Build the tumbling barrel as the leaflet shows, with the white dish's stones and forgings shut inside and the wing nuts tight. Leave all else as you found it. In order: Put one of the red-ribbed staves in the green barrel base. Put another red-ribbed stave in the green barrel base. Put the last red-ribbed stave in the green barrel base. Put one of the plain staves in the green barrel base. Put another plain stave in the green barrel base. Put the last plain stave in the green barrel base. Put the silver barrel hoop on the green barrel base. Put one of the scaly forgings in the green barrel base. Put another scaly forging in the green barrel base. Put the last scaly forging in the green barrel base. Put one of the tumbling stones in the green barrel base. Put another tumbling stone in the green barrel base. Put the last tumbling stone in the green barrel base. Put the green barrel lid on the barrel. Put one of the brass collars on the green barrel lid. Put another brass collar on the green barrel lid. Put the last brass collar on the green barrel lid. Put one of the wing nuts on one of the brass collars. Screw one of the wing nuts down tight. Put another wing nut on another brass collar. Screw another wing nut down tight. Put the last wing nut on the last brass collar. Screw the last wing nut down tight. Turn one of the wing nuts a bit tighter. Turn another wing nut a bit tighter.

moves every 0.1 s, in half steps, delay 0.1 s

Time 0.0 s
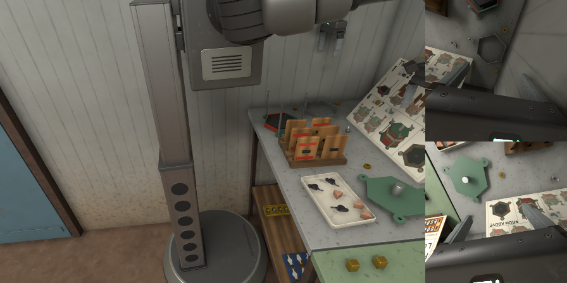C534 R642585400500600500487500599110e606494355 L618570516500600500486500599110e579469477

hold
B497500500
B489500499
B478500497
B466500496
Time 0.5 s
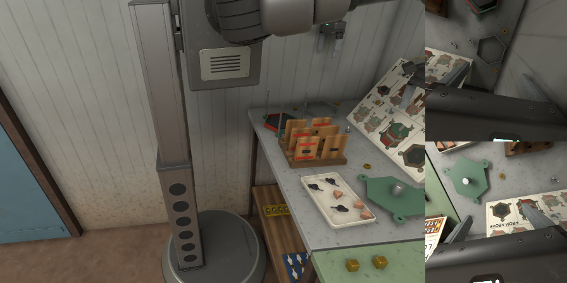C534 R638585399499600500487500599110e601494354 L615571515499600500487500599110e575469476

B456500495
B448500494
B440500492
B436501492
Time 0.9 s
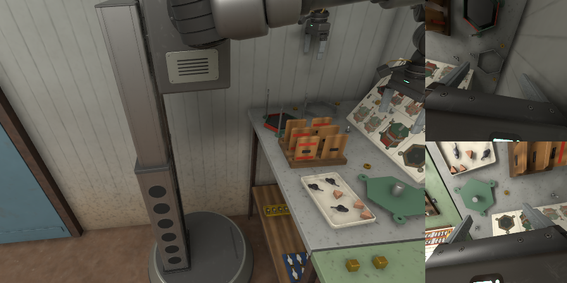C534 R619585394500600500488500599110e585494351 L597570511500600500488500599110e561469473

B433501492
B431501493
B432500494
B436500493
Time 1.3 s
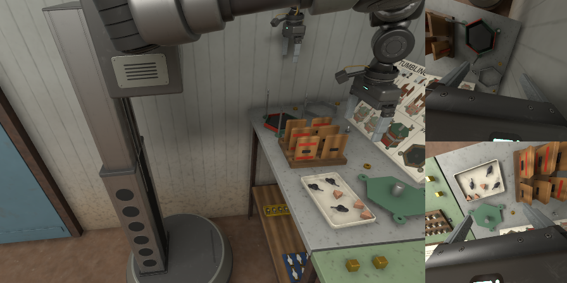C534 R586585387500600500491500600110e548494344 L567570504500600500491500600110e527469467

B441500493
B449500493
B457500495
B467500496
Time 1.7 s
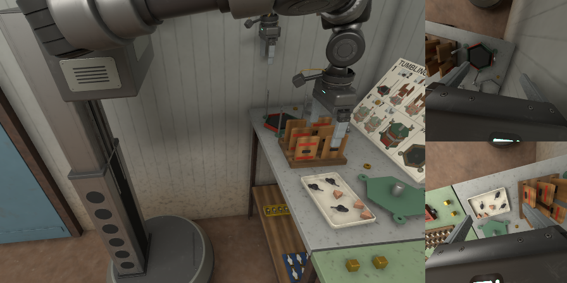C534 R563584382500600500492500600110e524494340 L546570500500600500492500600110e506469463

B479500497
B489500499
hold
hold
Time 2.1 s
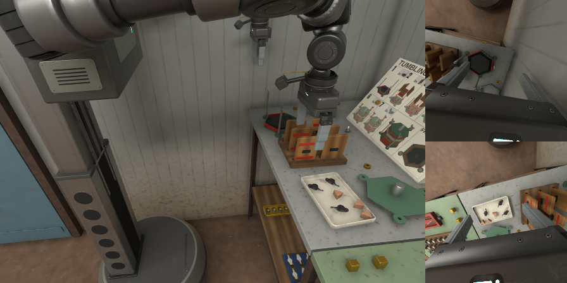C534 R556584381500600500493500600110e518494339 L540570499500600500493500600110e500469462

hold
hold
hold
hold
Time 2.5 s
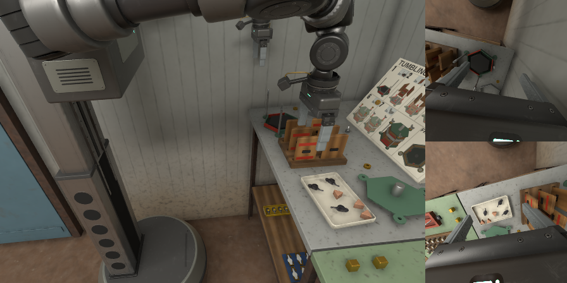C534 R557585381500600500493500600110e518494339 L541570499500600500493500600110e500469462

hold
hold
hold
R500492500e500492500 L500492500e500492500
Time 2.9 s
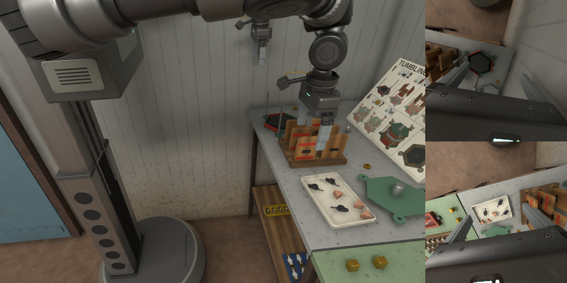C534 R557585381500600500493500600110e518494339 L541570499500600500493500600110e500469462

R497476499e500476500 L497476499e500476500
R498458501e500460500 L498458501e500460500
R498452501e500454500 L498452501e500454500
R500458500e500458500 L500458500e500458500
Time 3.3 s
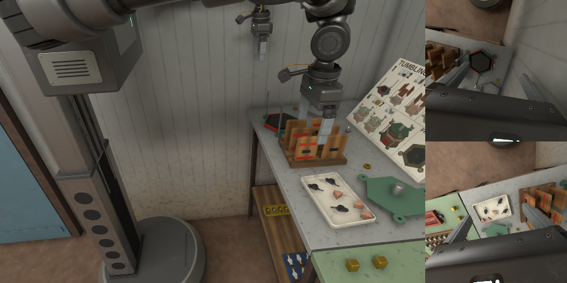C534 R557579381500600500493500600110e518489339 L541564499500600500493500600110e500465462

R500470500e500470500 L500470500e500468500
Re500484500
L500498500
hold
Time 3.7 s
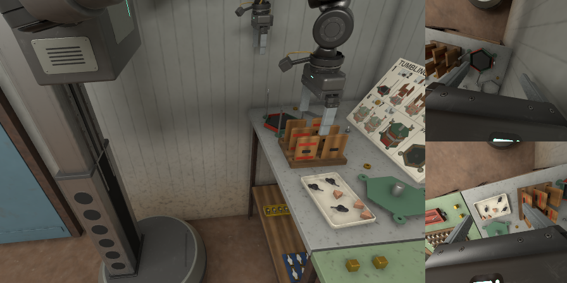C534 R557574381500600500493500600110e518483339 L541559499500600500493500600110e500458463

hold
hold
hold
L497502499
L488516499498500505500
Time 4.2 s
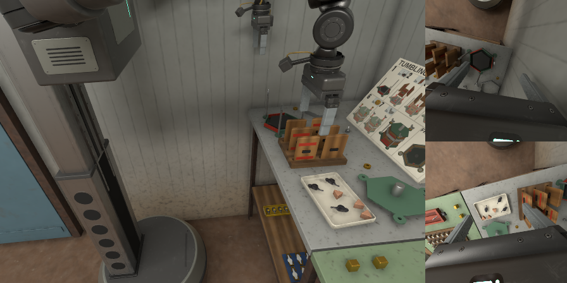C534 R557574381500600500493500600110e518483339 L541559499500600500493500600110e500458463

L474538498499502514500
L454562495499502523500
L437582493498502530500
L417596493499504539500
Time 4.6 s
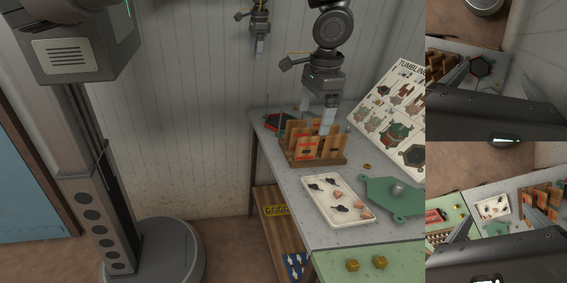C534 R557574381500600500493500600110e518483339 L534569498488599499494500600110e504467463

L395606491495506546500
L373614489495506553500
L358612490497506556500
L345606491497506561500
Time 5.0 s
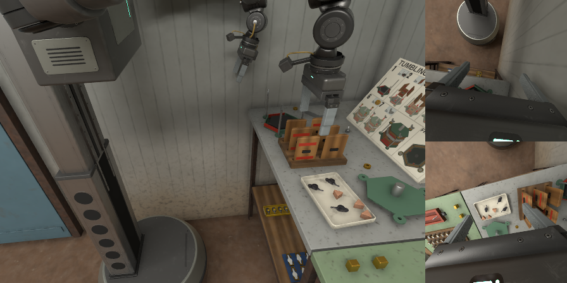C534 R557574381500600500493500600110e518483339 L512591496456590498497501600110e509488466

L333594490495508562500
L329580490493508563500
L325564492494508560500
L331548494493508558500
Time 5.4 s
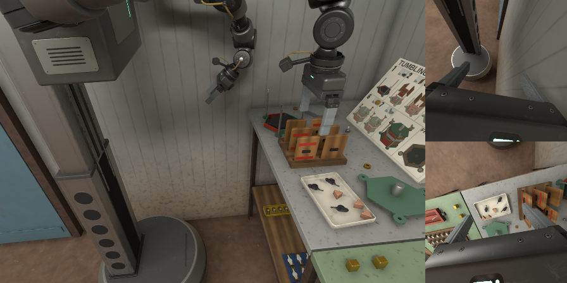C534 R557574381500600500493500600110e518483339 L478609495422562498502505600110e508515468

L345534495493508554500
L358524498494508551500
L376512499494508544500
L397506499495506537500
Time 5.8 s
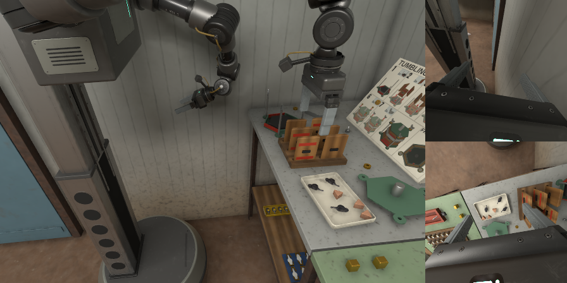C534 R557574381500600500493500600110e518483339 L447616494404529501504510599110e501536469

L419500498496504530500
L443500499497504520500
L469498501499502510500
L487500500500502504500
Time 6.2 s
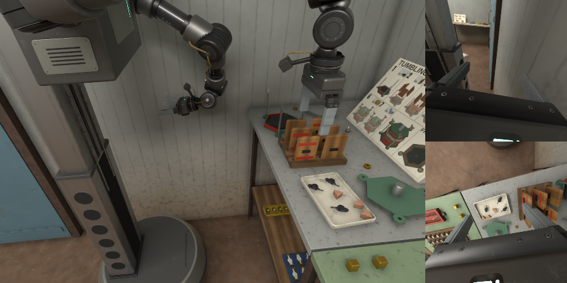C534 R557574381500600500493500600110e518483339 L432616494401511504505514599110e496545470

L498500501
hold
hold
hold
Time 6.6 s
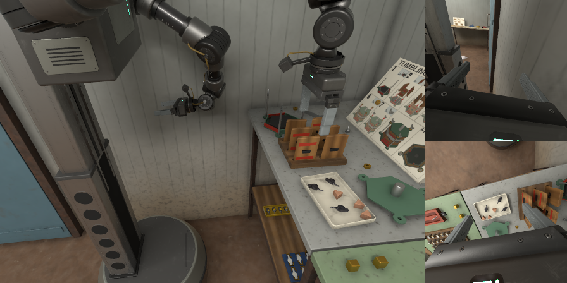C534 R557574381500600500493500600110e518483339 L431616494401510504506514599110e496546470

hold
L495508498498500501500
L486522499496500500500
L475540500495502498500
L464556501492502498500
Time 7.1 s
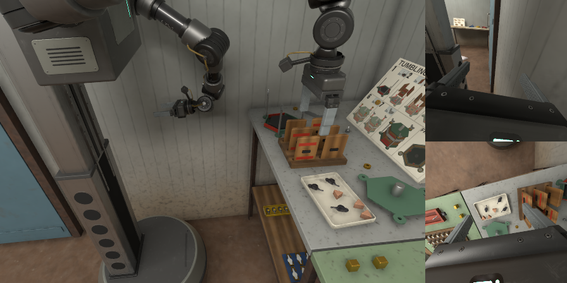C534 R557574381500600500493500600110e518483339 L429620494401510505506516598110e494549471

L450568500490504499500
L435580497487504498500
L421590493487504498500
L407592489485502497500
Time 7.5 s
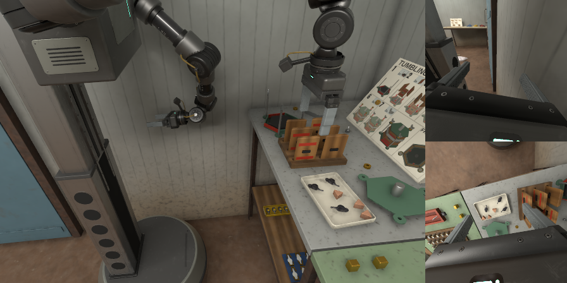C534 R557574381500600500493500600110e518483339 L416636493401511506509524597110e484563474

L389594485482500496500
L378592480480500497500e391582518
L366586475480500497500e378578518
L358574473478500498500e374566516
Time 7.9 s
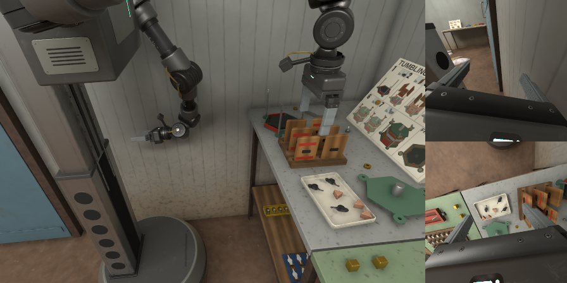C534 R557574381500600500493500600110e518483339 L392654490401512505509537593110e462580479

L351562469478498496500e373556517
L348550464478496496500e370546516
L353534464480494497500e373532514
L359522463483494498500e381524515
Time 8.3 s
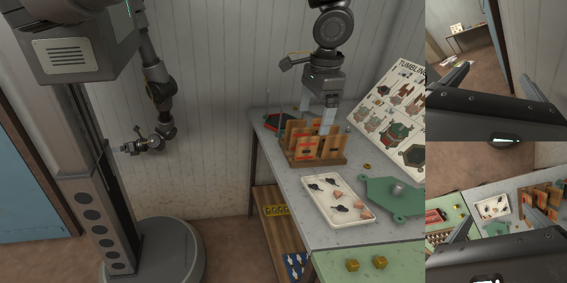C534 R557574381500600500493500600110e518483339 L362665483401514501508550586110e436589483

L366512463483494498500e385514515
L382502464483494498500e397506512
L400496470486494499500e411500512
L416492475490494499500e428498510
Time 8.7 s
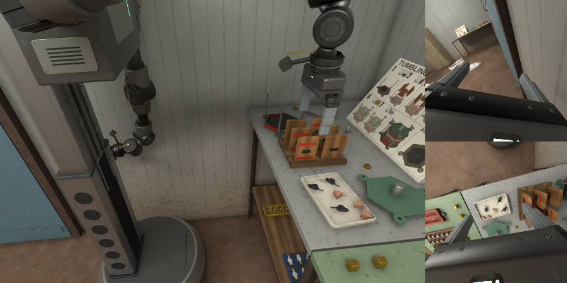C534 R557574381500600500493500600110e518483339 L337665476401514496505560580110e414591486

L434490479493494499500e441496509
L456492485493496499500e460496506
L477496492e480498504
hold
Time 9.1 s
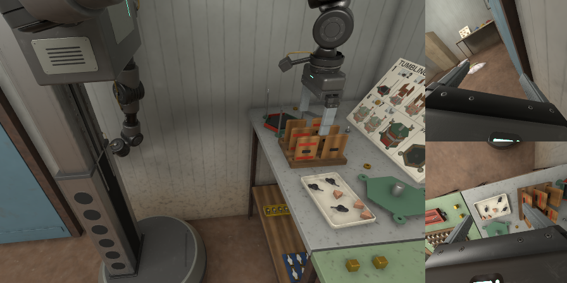C534 R557574381500600500493500600110e518483339 L327664473401514492503563577110e405590487

L500500500
hold
hold
hold
B505500500
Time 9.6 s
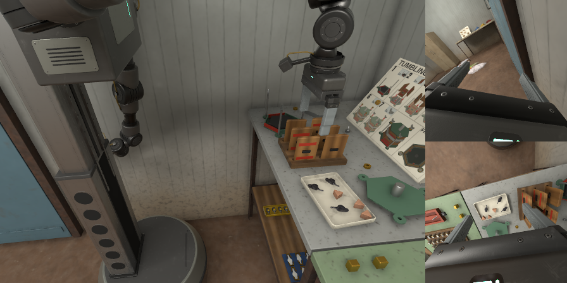C534 R557574381500600500493500600110e518483339 L327664473401514492503563577110e405590488

B515500500
B529500499
B543500499
B553500499
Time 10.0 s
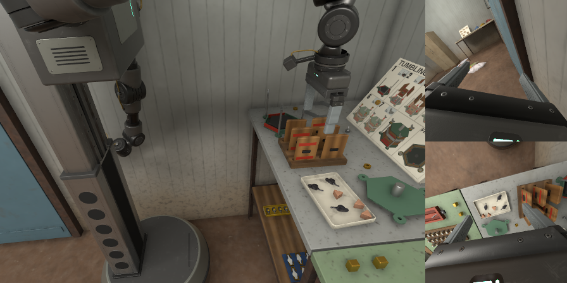C534 R561573381501600500493500600110e524483340 L331664473401515492503563577110e411590488

L507498501 B560500499
B563500498
B562500498
B557500498
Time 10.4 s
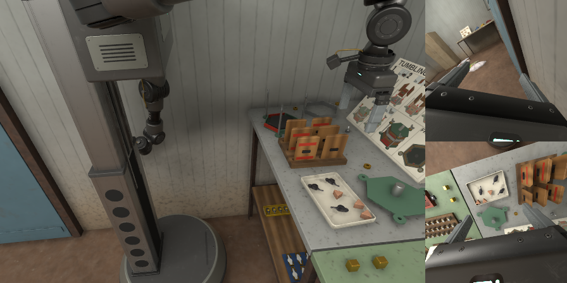C534 R591574383500600500494500600110e554483341 L361664475401514493503563577110e442590490

B550500499
B540500499
B527500499
B512500500
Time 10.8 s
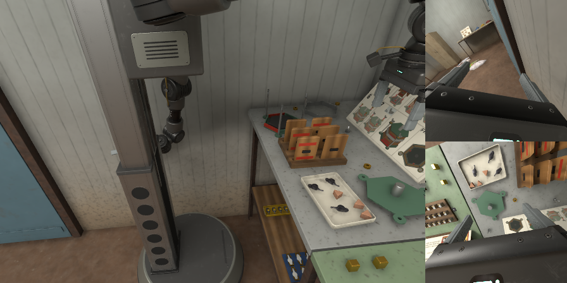C534 R609574383500600500494500600110e569483342 L379664477401514493503563577110e457590491

B503500508
B499500523
R495496503 B499500540
B500500554
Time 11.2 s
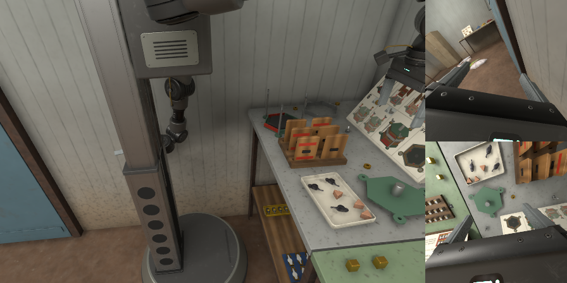C534 R612573389500600500490500599110e577483349 L379664473402514489500563577110e456590491

R508504507 L504498500 B501500564
B501500569
B500500569
L496502500 B500500563
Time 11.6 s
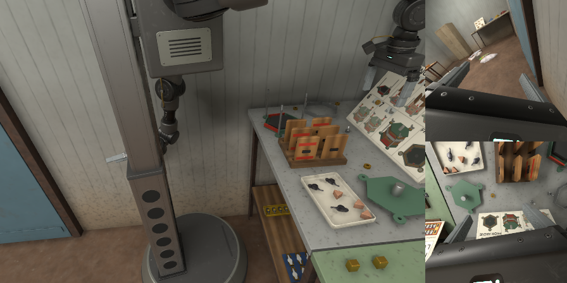C534 R618574416500600500474500596110e587483367 L374664460405514473488563576110e447590490

B500500555
B500500539
B500500523
R502500495
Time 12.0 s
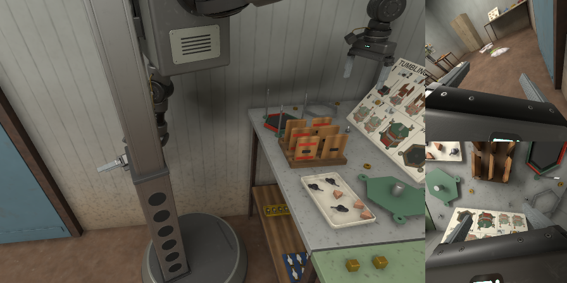C534 R617574441500600500459500591110e595483388 L369664446410514458476563573110e437590487

L500500500
hold
R499500498
L501500502
